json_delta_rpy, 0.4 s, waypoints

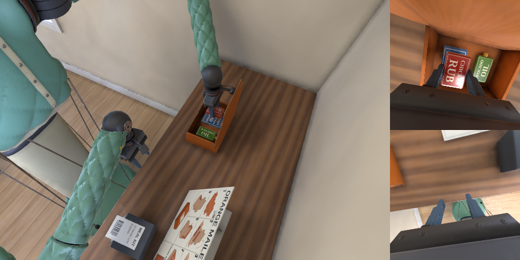R 420 105 1002, 24 1 -97, 6 -100 0, 51. L 555 486 951, 17 0 -99, 4 -100 0, 51. Base. Camera 748 -139 1801, -22 48 -85, 88 47 3

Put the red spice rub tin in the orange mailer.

{"right": {"position": {"x": 0.5, "y": 0.3, "z": 0.0}, "rotation": {"roll": 0.1, "pitch": 0.0, "yaw": 0.0}}, "left": {"position": {"x": 0.5, "y": 1.2, "z": -58.5}, "rotation": {"roll": 0.1, "pitch": -0.1, "yaw": -0.1}, "grip": 0.41}}
